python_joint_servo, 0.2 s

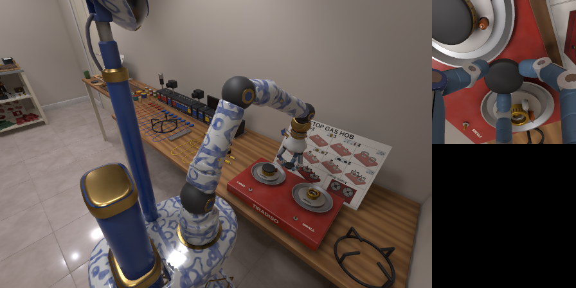R joints -12 23 -20 97 10 61 37, 524 -25 149, 1 1 -100, 67 -74 0, 37, tips 0 -26 146, 23 13 146, -23 13 146. Torso joints 528. Base. Camera -172 -395 731, 50 66 -56, 80 -60 1
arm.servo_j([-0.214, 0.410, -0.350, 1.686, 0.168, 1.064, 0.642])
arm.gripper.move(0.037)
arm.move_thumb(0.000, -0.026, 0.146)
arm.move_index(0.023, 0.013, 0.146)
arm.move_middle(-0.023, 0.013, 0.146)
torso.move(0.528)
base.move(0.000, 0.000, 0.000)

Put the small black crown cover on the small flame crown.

arm.servo_j([-0.097, 0.410, -0.377, 1.688, 0.180, 1.068, 0.521])
arm.gripper.move(0.022)
arm.move_thumb(0.000, -0.013, 0.141)
arm.move_index(0.006, 0.003, 0.139)
arm.move_middle(-0.007, 0.004, 0.139)
